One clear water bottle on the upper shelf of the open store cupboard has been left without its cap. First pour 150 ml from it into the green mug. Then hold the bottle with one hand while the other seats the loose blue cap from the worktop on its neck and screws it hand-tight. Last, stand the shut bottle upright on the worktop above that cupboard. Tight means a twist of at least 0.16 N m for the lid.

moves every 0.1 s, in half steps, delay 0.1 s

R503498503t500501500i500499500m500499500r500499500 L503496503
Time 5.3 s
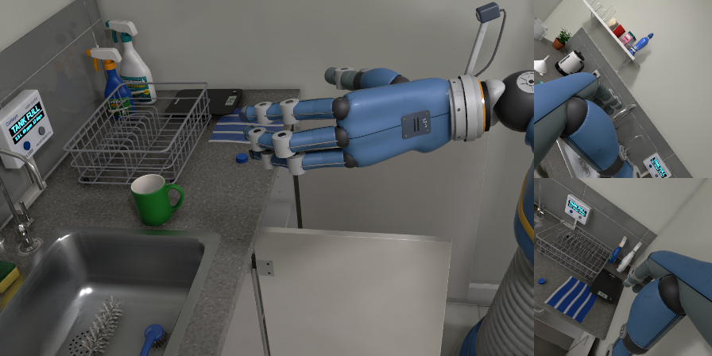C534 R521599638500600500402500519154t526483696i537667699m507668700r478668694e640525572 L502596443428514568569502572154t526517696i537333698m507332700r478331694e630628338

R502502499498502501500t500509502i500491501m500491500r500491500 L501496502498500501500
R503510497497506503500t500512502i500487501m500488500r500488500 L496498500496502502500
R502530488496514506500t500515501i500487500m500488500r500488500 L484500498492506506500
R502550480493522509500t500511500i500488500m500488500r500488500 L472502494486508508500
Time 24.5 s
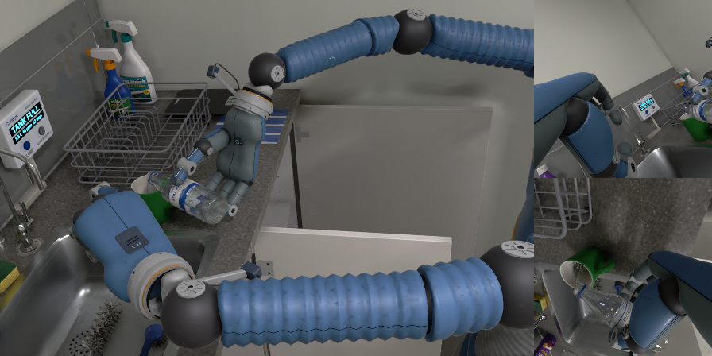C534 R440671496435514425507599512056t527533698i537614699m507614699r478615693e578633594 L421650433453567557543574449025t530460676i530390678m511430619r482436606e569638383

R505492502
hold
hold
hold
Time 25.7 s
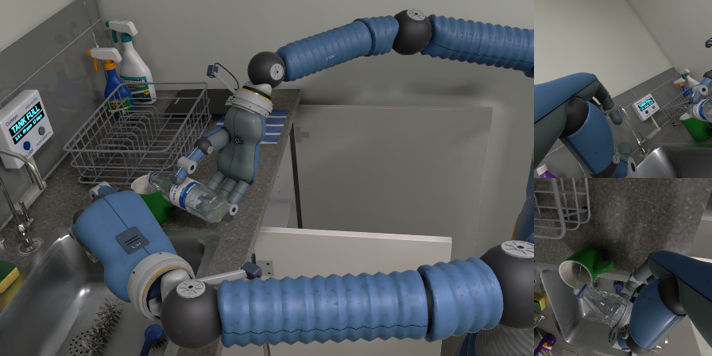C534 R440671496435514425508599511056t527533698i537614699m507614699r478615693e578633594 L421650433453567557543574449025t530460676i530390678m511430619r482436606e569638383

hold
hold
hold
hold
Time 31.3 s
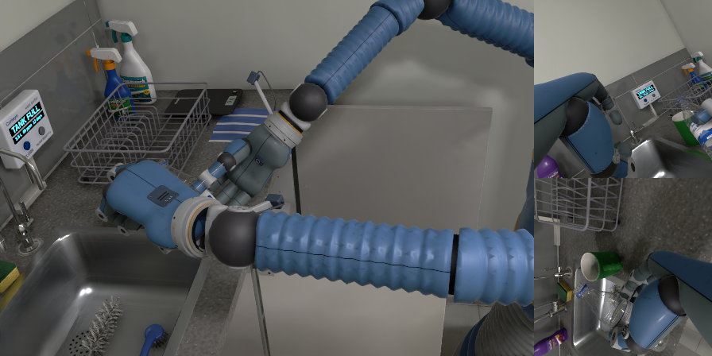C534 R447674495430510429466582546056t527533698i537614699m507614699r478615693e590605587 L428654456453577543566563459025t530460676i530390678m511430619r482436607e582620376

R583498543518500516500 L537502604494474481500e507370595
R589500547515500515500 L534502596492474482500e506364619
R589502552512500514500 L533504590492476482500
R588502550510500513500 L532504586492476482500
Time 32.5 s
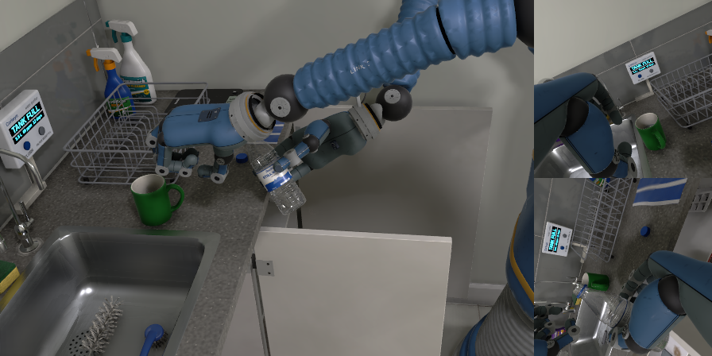C534 R492674519429506429443554562056t527532698i537614699m507614699r478615693e604590612 L444659501468593518594533494025t530460676i530390678m511430619r482436607e595571451

R605522554516496524500 L538510623490464476500
R600548547519496525500 L541516630490464476500
R590574538520494528500 L541522635490466476500
R579602528520494528500 L542534632491468478500e484568639
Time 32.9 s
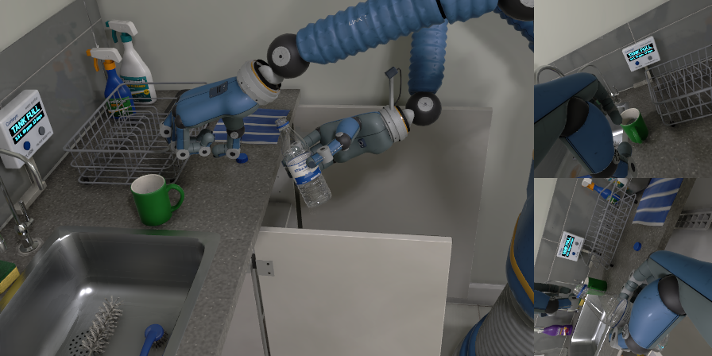C534 R506681526430505429436540565056t527532698i537614699m507614699r478615693e604592617 L450661519478597510597521510025t530460676i530390678m511430619r482436607e599574482

R570618518521494530500 L540546626493472479500e467570598
R568628513521496530500 L539560618494474481500e452572566
R567630511524496531500 L536568613496478484500e442574548
R565628510523496529500 L537570608496480486500e433580537
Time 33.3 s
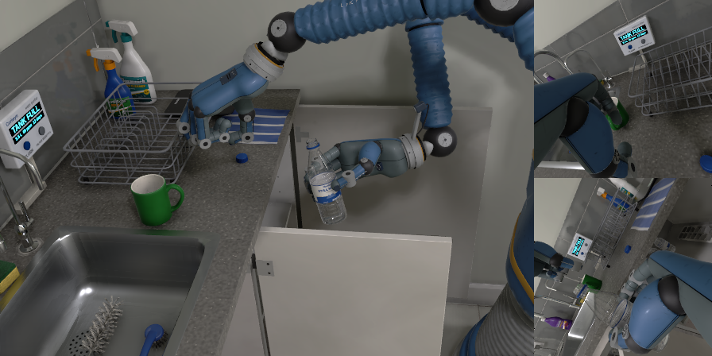C534 R518701529432502426428519567056t527532698i537614699m507614699r478615693e590610609 L456670539488599503596511526025t530460676i530390678m511430619r482436607e595584496

R560616510520496526500 L537572608496482486500e426590531
R549596508516498522500 L534570603498482486500e421600529
R537572506513498516500 L531566595498484486500e425608527
R523546503508500510500 L526554578499488487500e435604525
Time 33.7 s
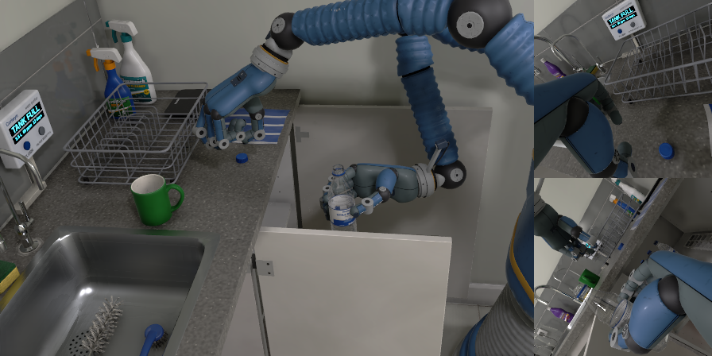C534 R526718531434501425425502566056t527532698i537614699m507614699r478615693e580630600 L462682556495600499593505536025t530460676i530390678m511430619r482436607e586597502

L520540554501492491500e446588520
R506506500503502501500 L514524533502494495500e460566514
L508510514503498497500
hold
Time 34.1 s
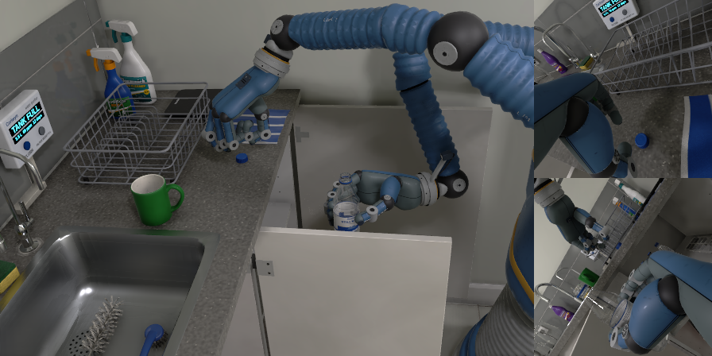C534 R528721531434501425425499566056t527532698i537614699m507614699r478615693e578634598 L465688564499600499591501541025t530460676i530390678m511430619r482436607e581606505

L503498497
L503498497
hold
hold
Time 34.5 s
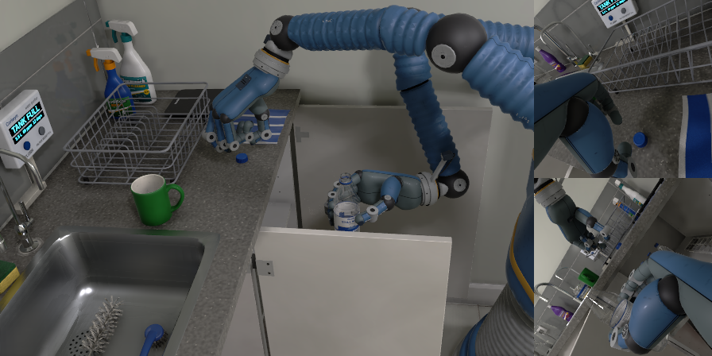C534 R528721531434501425425499566056t527532698i537614699m507614699r478615693e578633598 L465688564500600499591501540025t530460676i530390678m511430619r482436607e580606505

hold
R500498496
R500498494
hold
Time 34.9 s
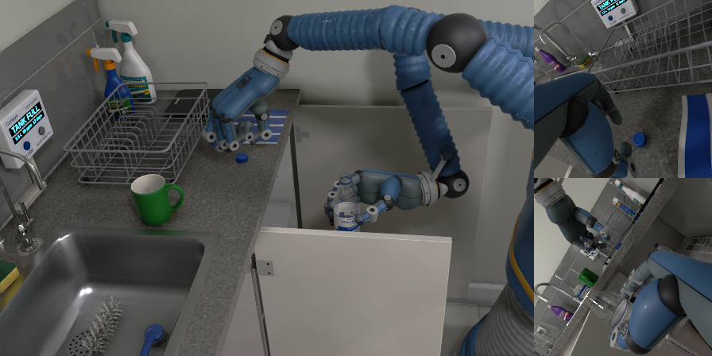C534 R528721531434501425425499566056t527532698i537614699m507614699r478615693e578634598 L465688564500600500592501540025t530460676i530390678m511430619r482436607e581606505

hold
R501496497
hold
hold
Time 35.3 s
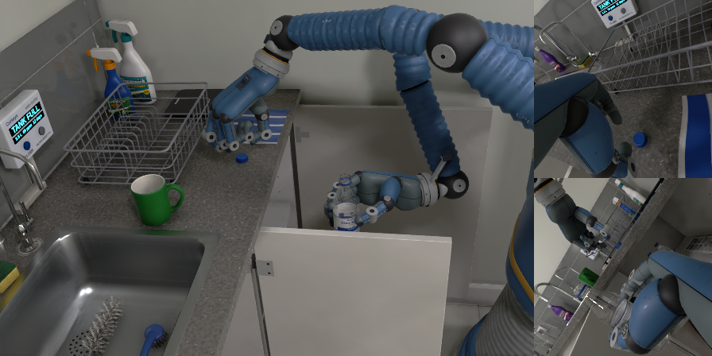C534 R527721530434501425425499566056t527532698i537614699m507614699r478615693e578634598 L465688564500600500592501540025t530460676i530390678m511430619r482436607e581606505

L503502501
L502510504e474538506
L498524512e469552504
L497536514e460560504
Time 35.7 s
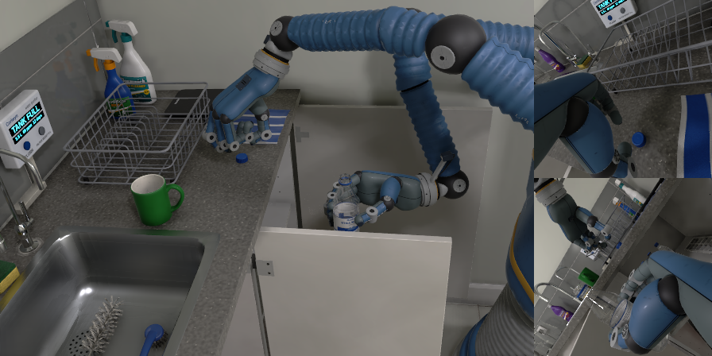C534 R527721530434501425425499566056t527532698i537614699m507614699r478615693e578634598 L464691565500600499591501540025t530460676i530390678m511430619r482436607e579608505

L496546517e463564505
L497546514502500499500
L499540509
L502528504
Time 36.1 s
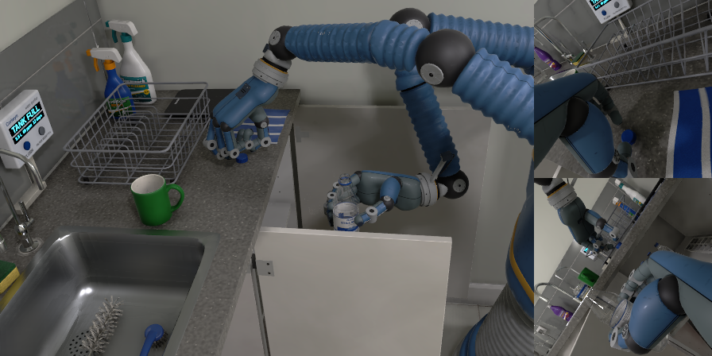C534 R527721531434501425425499566056t527532698i537614699m507614699r478615693e578634598 L463698568500600499591500541025t530460676i530390678m511430619r482436607e575615505

L502518499
L503510497
L503504497
hold
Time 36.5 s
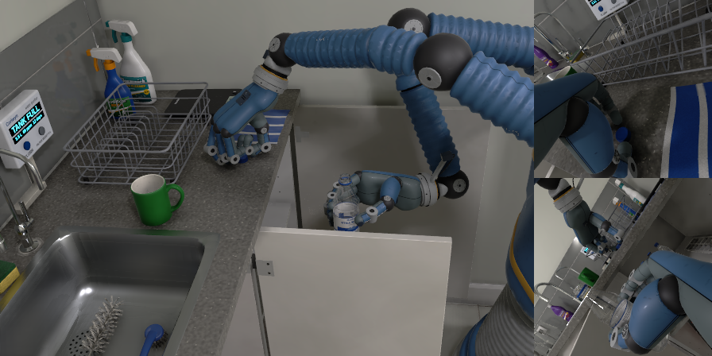C534 R527721530434501425425499566056t527532698i537614699m507614699r478615693e578634598 L463701568500600500591500540025t530460676i530390678m511430619r482436607e575615505

hold
Lt500497500i501505500
hold
Lt500493500i501505500
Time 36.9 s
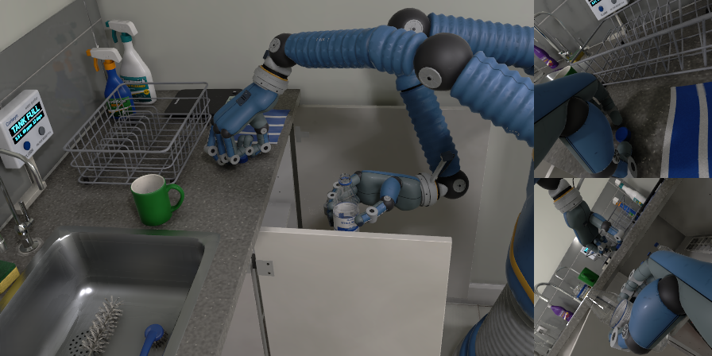C534 R527721530434501425425499566056t527532698i537614699m507614699r478615693e578634598 L463701568500600500591500540020t530458676i531394678m511430619r482436607e575615505

Li500505500
hold
Li500504500
Lt500498500i501504500
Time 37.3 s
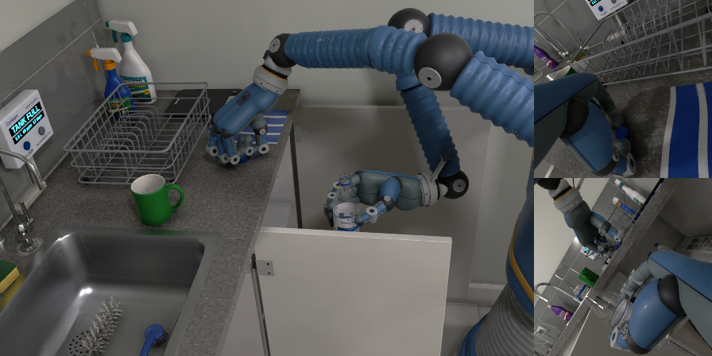C534 R527721530434501425425499566056t527532698i537614699m507614699r478615693e578634598 L463701568500600500591500540014t530453676i531398678m511430619r482436607e575615505

Lt500502500i500501500
Lt500500499i500501499m500500498r500500498
Lt500498498i500503498m500501495r500500495
Lt500496499m500501495
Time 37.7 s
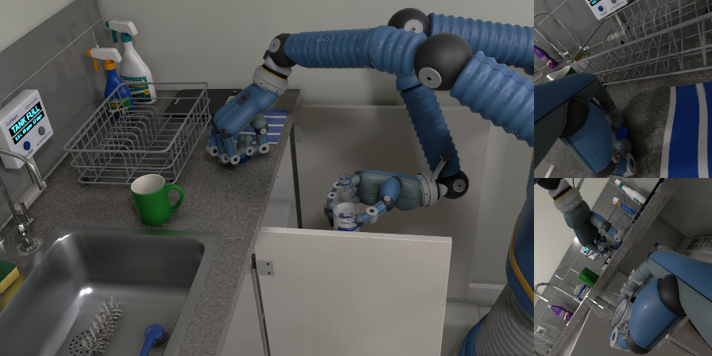C534 R527721531434501425425499566056t527532698i537614699m507614699r478615693e578634598 L463701568500600500591500540013t530453675i532399677m511430616r482436603e575615505

Lt500495499i500505499m500500495r500500495
Lm500500495r500500495
Li501505499m500500495r500499495
Lt501495499m500500495r500499496
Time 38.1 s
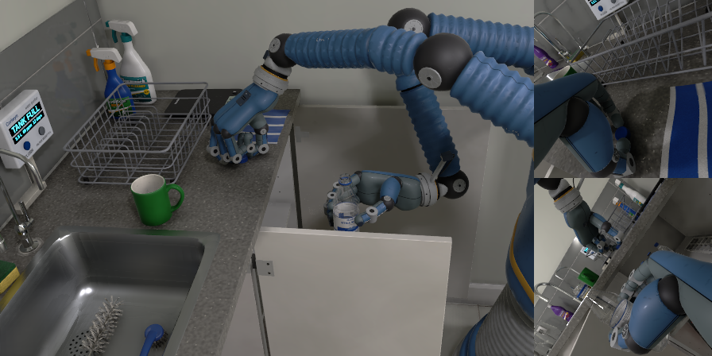C534 R527721531434501425425499566056t527532698i537614699m507614699r478615693e578634598 L463701568500600500591500540012t530453675i532400678m511430609r482435597e575615505

Li501505499m500500495r500499496
L503496497m500500495r500499496
L503490497m500499496r500499496
L505482496
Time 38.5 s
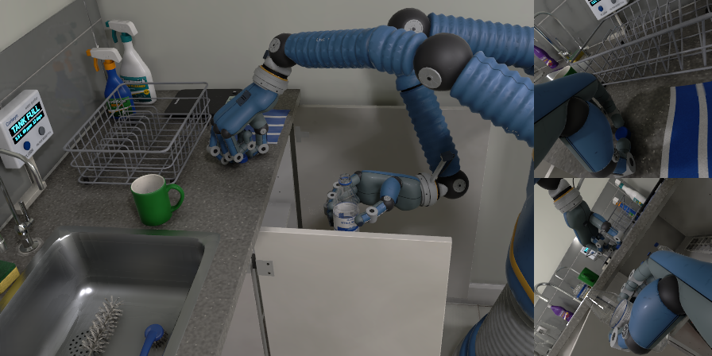C534 R527721531434501425425499566056t527532698i537614699m507614699r478615693e578634598 L463701568500600500591500540012t530453676i532400678m511430604r481434592e575615505

L508468494500496500500m500498498r500498498
L517458489500490500500
L529454481500482500500
L542458472500472500500e505494502
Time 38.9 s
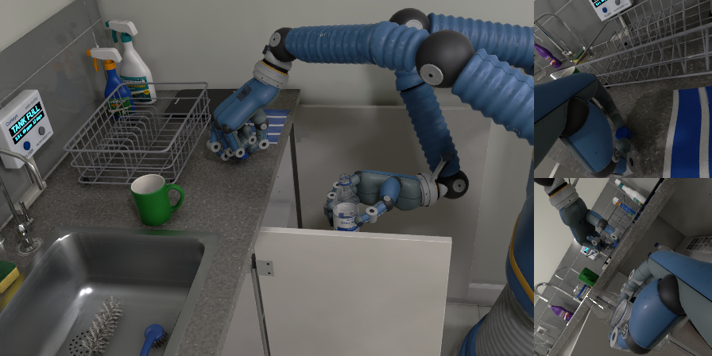C534 R527721530434501425425499566056t527532698i537614699m507614699r478615693e578634598 L466694567500600500589500546013t530453676i532400678m511428602r481432590e577612505

L556470464500464500500e498492494
L565478458500456500500e494496490
L570484456499452498500e496500495
L571484453498450496500e499504503
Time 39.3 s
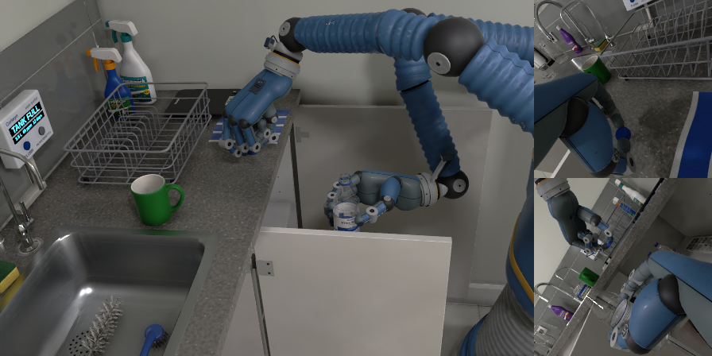C534 R527721530434501425425499566056t527532698i537614699m507614699r478615693e578634598 L474691562498600501577501564013t530453676i532400678m511428602r481432590e579606503

L571484453498452496500e494506500
L572484455498452496500e492508497
L574484454498452496500e493506499
L575486451498450494500e496506502
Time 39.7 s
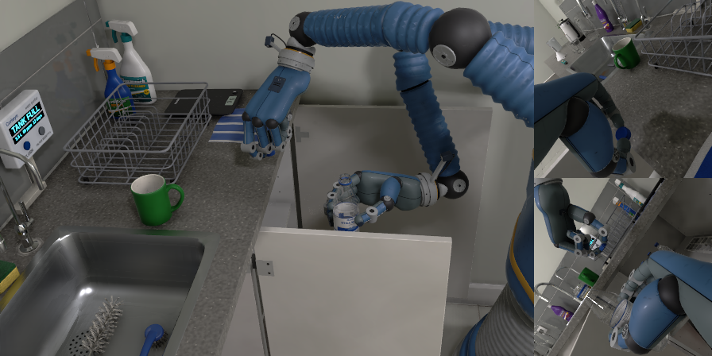C534 R527721530434501425425499566056t527532698i537614699m507614699r478615693e578634598 L486689555498600501557500582013t530453676i532400678m511428602r481432590e581602500

L576482449498450494500e501500502
L581484449498450494500e502498499
L582484448498450496500e504492494
L584482448498450496500e505488491
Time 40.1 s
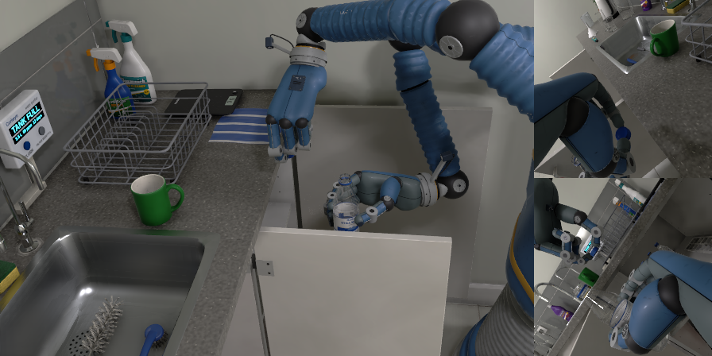C534 R527721530434501425425499566056t527532698i537614699m507614699r478615693e578634598 L498687547498600501531500595013t530453676i532400678m511428602r481432590e584597498

L585482445498450494500e504488488
L585482445498450494500e503486486
L585490445498452494500e507484486
L585498445498452494500e512480486
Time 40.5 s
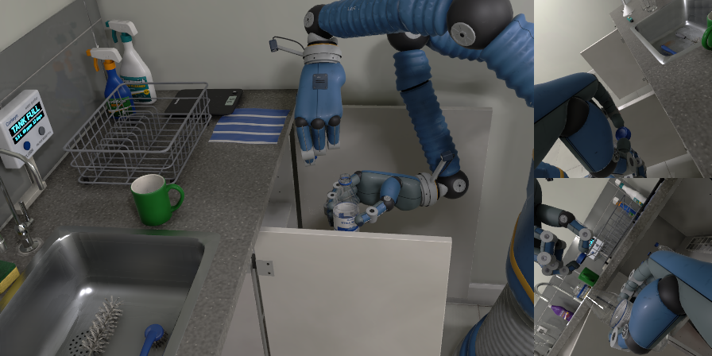C534 R527721530434501425425499566056t527532698i537614699m507614699r478615693e578634598 L512685538497600501503499600013t530453676i532400678m511428602r481432590e588590494

L582510448498456494500e510484487
L576518453500462494500
L560522462500472494500
L542520472498480494500
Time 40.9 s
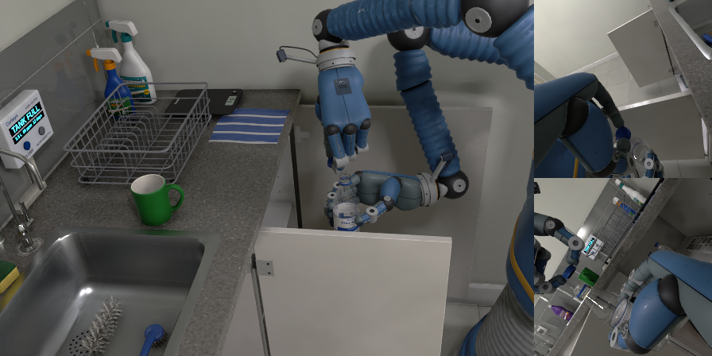C534 R527721530434501425425499566056t527532698i537614699m507614699r478615693e578634598 L525687531498600501481499598013t530453676i532400678m511428602r481432590e591584491

L525512483498488496500
hold
Rt502517498
hold
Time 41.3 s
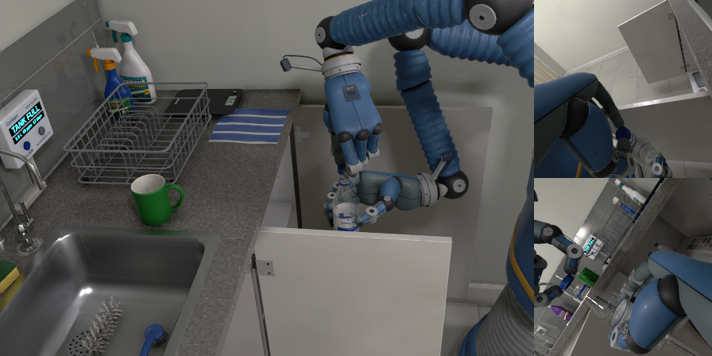C534 R527721530434501425425499566056t527532698i537614699m507614699r478615693e578634598 L528689529499600500476500597013t530453676i532400678m511428602r481432590e592584490

hold
hold
L501498497
hold
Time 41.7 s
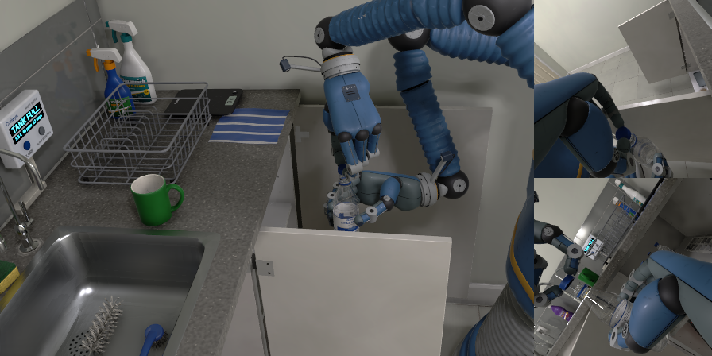C534 R527721530434501425425499566056t528533698i537614699m507614699r478615693e578634598 L528689529500600500476500597013t530453676i532400678m511428602r481432590e591584490

L503496497
L503496497
hold
hold
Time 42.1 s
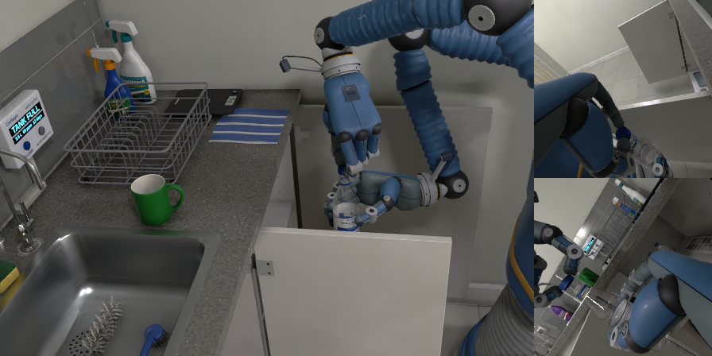C534 R527721530434501425425499566056t528533698i537614699m507614699r478615693e578634598 L528689528500600500476500597013t530453676i532400678m511428602r481432590e592584490

L502502499
L502506499
L502514499
L504518500
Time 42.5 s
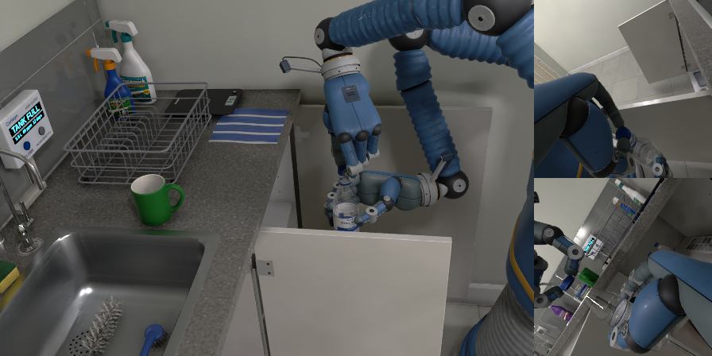C534 R527721530434501425425499566056t528533698i537614699m507614699r478615693e578634598 L528690528500600500476500597013t530453676i532400678m511428602r481432590e591584490

L504518500
L504516498
L501512497e481518501
L501510497
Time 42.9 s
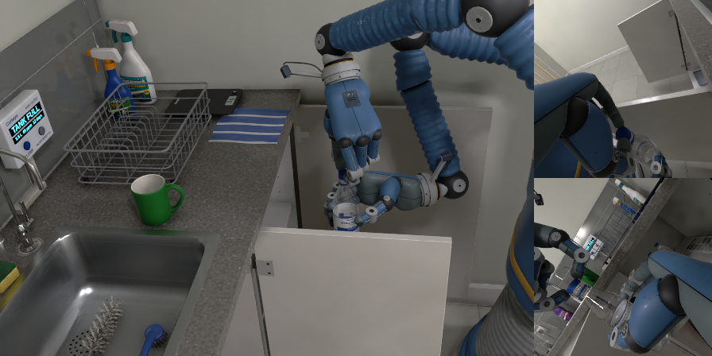C534 R527721530434501425425499566056t528533698i537614699m507614699r478615693e578634598 L528693529500600500476500597013t530453676i532400678m511428602r481432590e591585491

hold
hold
hold
hold
